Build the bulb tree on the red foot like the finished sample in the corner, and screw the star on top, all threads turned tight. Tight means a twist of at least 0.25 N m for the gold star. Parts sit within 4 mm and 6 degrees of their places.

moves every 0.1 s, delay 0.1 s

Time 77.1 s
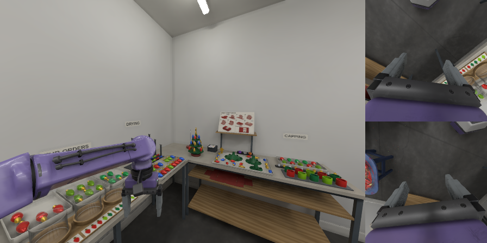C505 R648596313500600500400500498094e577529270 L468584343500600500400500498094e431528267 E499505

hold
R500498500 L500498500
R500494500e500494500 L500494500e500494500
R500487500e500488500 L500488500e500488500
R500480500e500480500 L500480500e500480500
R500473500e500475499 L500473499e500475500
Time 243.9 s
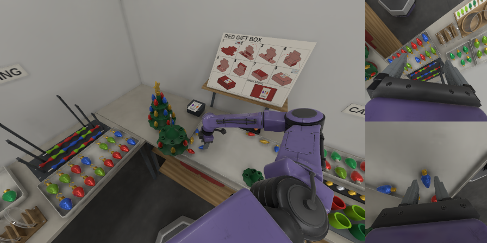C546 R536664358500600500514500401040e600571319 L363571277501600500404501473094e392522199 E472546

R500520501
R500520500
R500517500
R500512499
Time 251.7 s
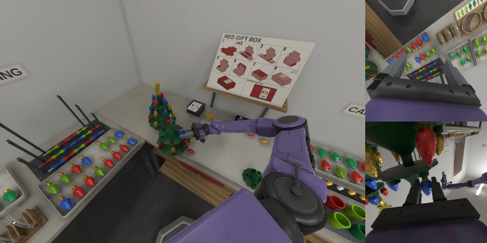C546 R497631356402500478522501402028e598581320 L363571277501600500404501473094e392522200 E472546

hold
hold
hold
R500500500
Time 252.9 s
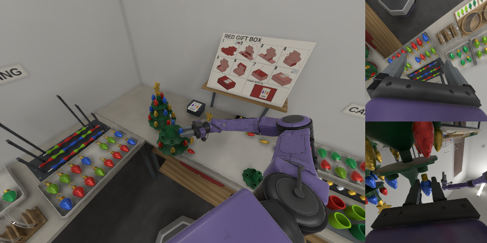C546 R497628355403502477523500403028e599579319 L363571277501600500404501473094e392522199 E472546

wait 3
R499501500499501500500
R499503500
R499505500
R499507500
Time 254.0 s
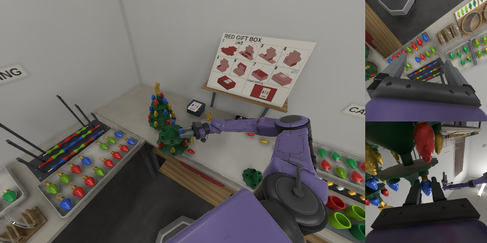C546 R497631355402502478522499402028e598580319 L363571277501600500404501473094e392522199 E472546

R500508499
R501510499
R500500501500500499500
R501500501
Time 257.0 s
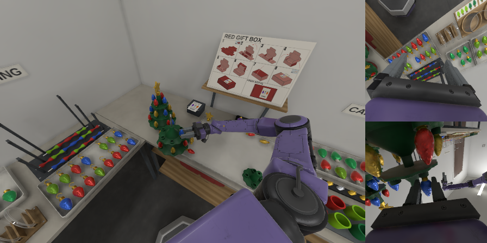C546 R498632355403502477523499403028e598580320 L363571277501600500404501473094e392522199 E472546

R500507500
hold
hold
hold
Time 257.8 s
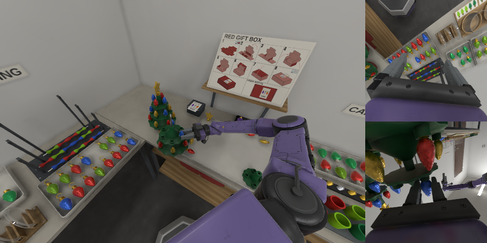C546 R498634355403502477522499403028e597581320 L363571277501600500404501473094e392522199 E472546

hold
hold
hold
hold
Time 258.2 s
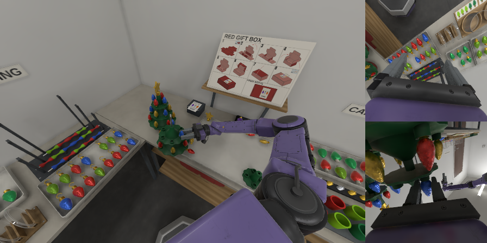C546 R498634355403502477523499403028e597581320 L363571277501600500404501473094e392522199 E472546

hold
hold
hold
hold
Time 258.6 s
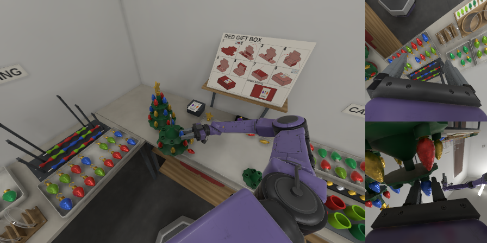C546 R498634355403502477523499403028e597581320 L363571277501600500404501473094e392522199 E472546

hold
R500500500499500500512
hold
hold
hold
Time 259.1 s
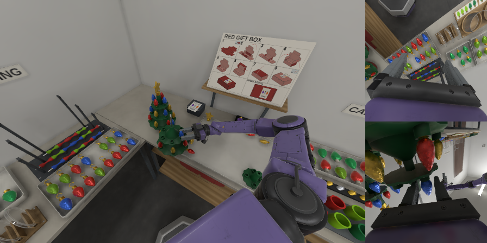C546 R498634355403502477523498403040e597581320 L363571277501600500404501473094e392522199 E472546

hold
R505497501
R512492502500499500500
R526486499499497494500
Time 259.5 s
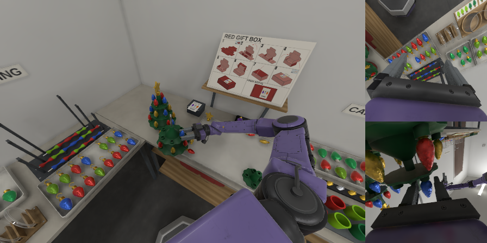C546 R499633356403502477523498403040e598581319 L363571277501600500404501473094e392522199 E472546

R541480494496494486500
R553480486493491477500
R558483479491488470500
R560489475491488464500
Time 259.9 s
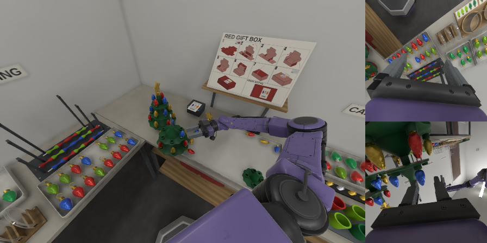C546 R513628352407518469529488405040e607576311 L363571277501600500404501473094e392522199 E472546

R561495475491488461500
R563499478492490458500
R567501481494491457500
R570502485496493457500
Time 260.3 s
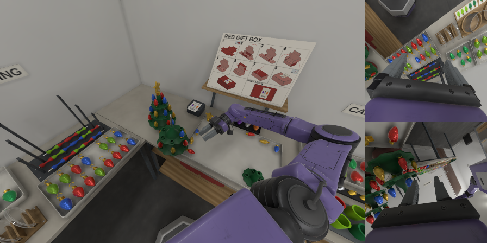C546 R531626345425550456530467411040e615575301 L363571277501600500404501473094e392522199 E472546

R574503488497494457500
R577505492499495457500
R580506496500496458500
R581506500503497458500
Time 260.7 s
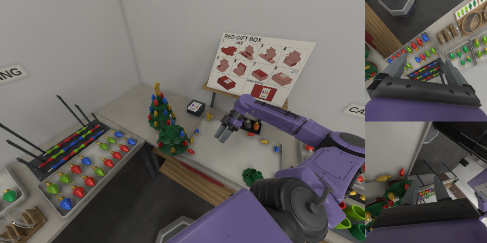C546 R551627342451573452519455413040e618576296 L363571277501600500404501473094e392522199 E472546

R583506503504498459500
R584507506506498459500
R585508509507499460500
R585510512509499461500
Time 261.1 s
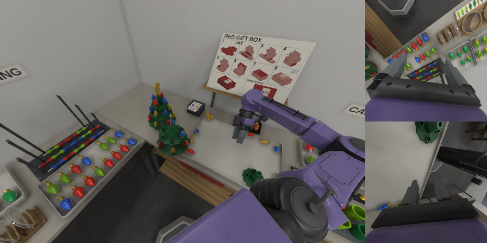C546 R578630343491589455499455411040e620576292 L363571277501600500404501473094e392522199 E472546

R585511514510499461500
R585513517511499462500
R585514519512499463500e503500493
R584518522513499464500
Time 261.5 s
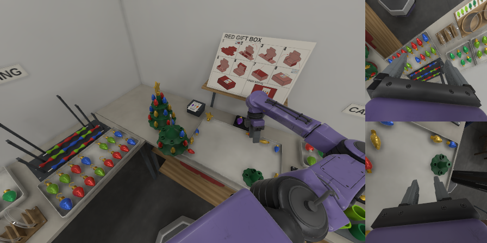C546 R604633347526590465484468407040e621577289 L363571277501600500404501473094e392522199 E472546

R583522525514499465500
R579529528514499467500
R575537532514498470500
R565544534512497476500
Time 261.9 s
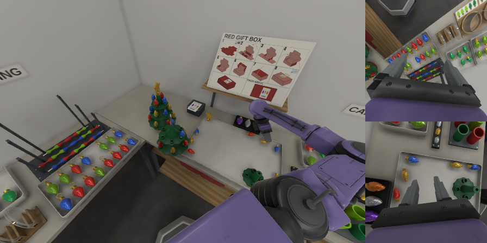C546 R625640354553581475477485404040e621577289 L363571277501600500404501473094e392522199 E472546

R552548534509497482500
R537545530506497489500
R524538524504498494500
R515527517
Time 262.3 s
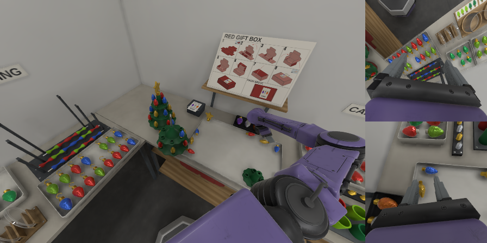C546 R642655364568571482477498403040e615576300 L363571277500600500404500473094e392522199 E472546

R508517511
R504509506
hold
hold
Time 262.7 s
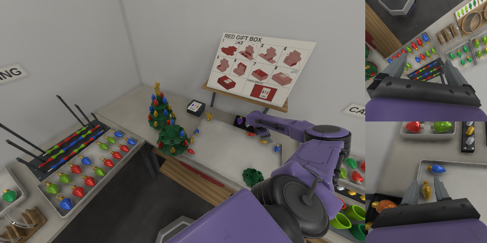C546 R644660367569571484477500403040e613576305 L363571277501600500404501473094e392522199 E472546

hold
R499500499
R498496495502502500500
R496491489505504501500
R494489479512511503500
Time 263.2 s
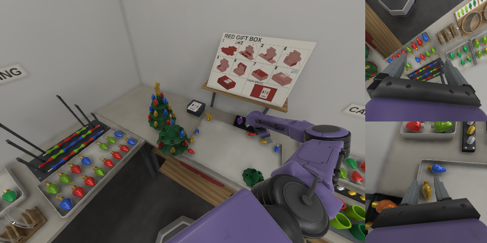C546 R643659366568571484477501403040e614576303 L363571277501600500404501473094e392522199 E472546

R492489470519517506500
R491491463524523508500
R491493460527527509500
R491496459527530509500
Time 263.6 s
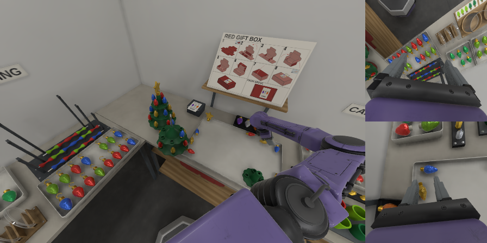C546 R641656357561578487460517410040e621578287 L363571277501600500404501473094e392522199 E472546

R491497460526531510500
R491499460525532511500
R491499460524533512500
R492500460523534512500
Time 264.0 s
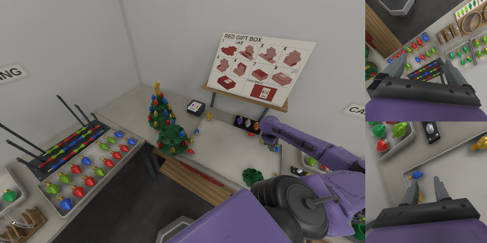C546 R638656345550587493432533435040e625581269 L363571277501600500404501473094e392522199 E472546

R492500460521534513500
R492501460520535513500
R491501460519535514500
R491502460517536515500e490496448
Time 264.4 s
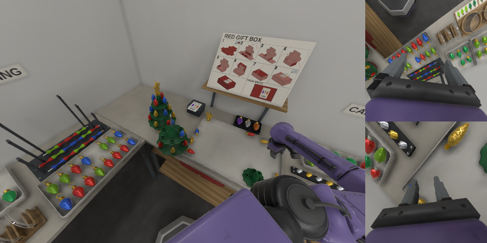C546 R636656333536593498410534472040e624583251 L363571277501600500404500473094e392522199 E472546

R491503461516536515500e490482452
R492504461514536516500e491467459
R492505462513536516500e491457465 Le500500501
R493506464511534515500e492445477
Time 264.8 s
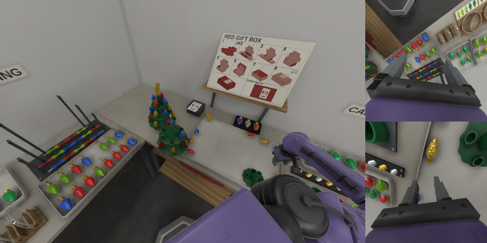C546 R633657322523597503403523508040e622580240 L363571277501600500404500473094e392522199 E472546

R494508468509530514500e493439490
R495510475507524511500e495450499
R497511483505517509500e497467504
R498510490503510505500e499482506
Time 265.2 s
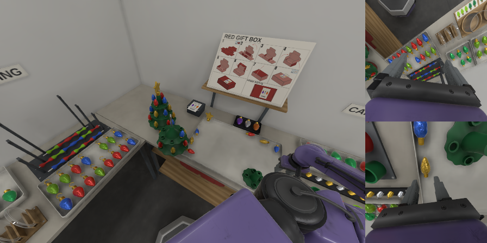C546 R631660311509599509410504544040e619561235 L363571277501600500404501473094e392522199 E472546

R500509495501505503500e501489507
hold
R500503499
hold
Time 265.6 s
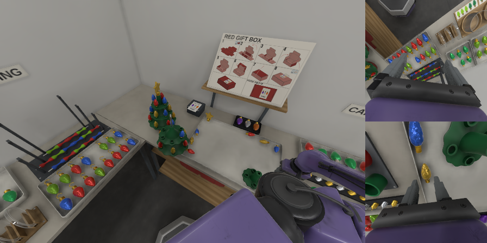C546 R631662310506599510413500549040e619559236 L363571277500600500404500473094e392522199 E472546

hold
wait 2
R498505500e501499504
R497510500501501500500e502498508
R497514499e503497512
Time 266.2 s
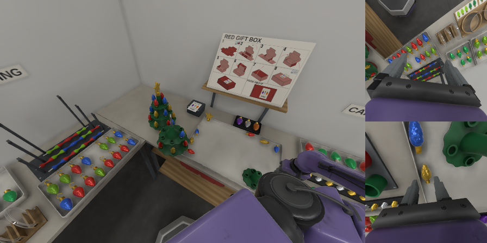C546 R630663310506599510413500549040e620558237 L363571277501600500404501473094e392522199 E472546

R498514499e503496512
R497511501e504495515
R495507502e503493514
R493503504e502490513
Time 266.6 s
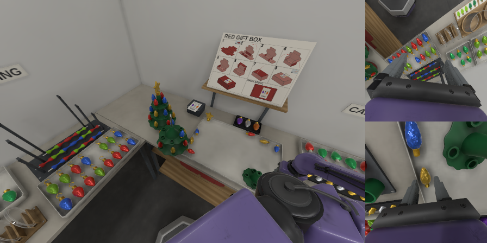C546 R630666309506599511413500550040e620557240 L363571277501600500404501473094e392522199 E472546

R491501504e501490514
R491500505e501494511
R491500505
R492501505
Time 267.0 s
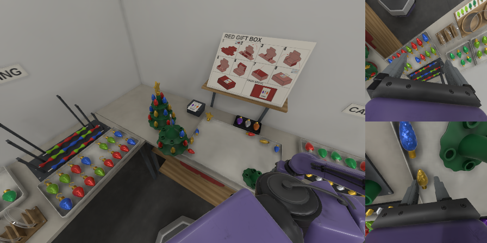C546 R628667310507599511413500550040e621554244 L363571277501600500404501473094e392522199 E472546

hold
R497505502
R499508501500500501500
R500512501
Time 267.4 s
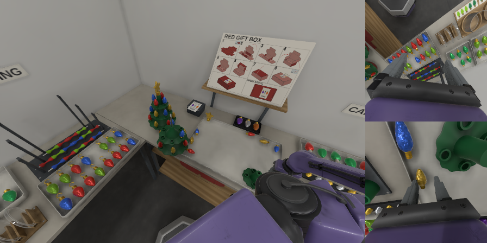C546 R626666312507599511413501550040e621554246 L363571277501600500404501473094e393522199 E472546

R499515501
R500516502
R501509501
R500505499
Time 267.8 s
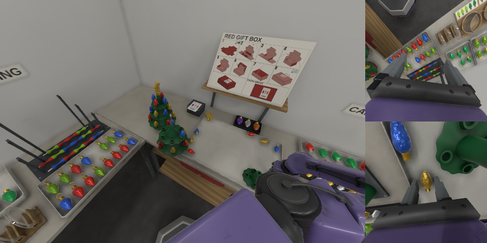C546 R626671311506599510413500550040e622556247 L363571277500600500404500473094e392522199 E472546

hold
hold
R500500500500500500495
hold
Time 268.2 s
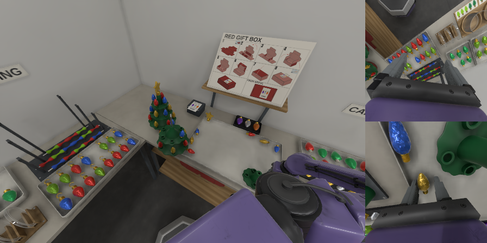C546 R626671312506599511413500550040e622556248 L363571277501600500404501473094e393522199 E472546

R500500500500500500495
hold
R500500500500500500495
hold
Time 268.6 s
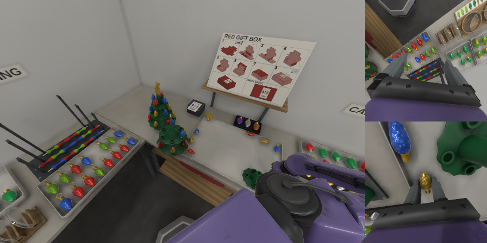C546 R626671311506599511413500550028e622556248 L363571277501600500404501473094e392522199 E472546

hold
hold
R500491500500500500495
R499480501499500501500
R495460502499500504500
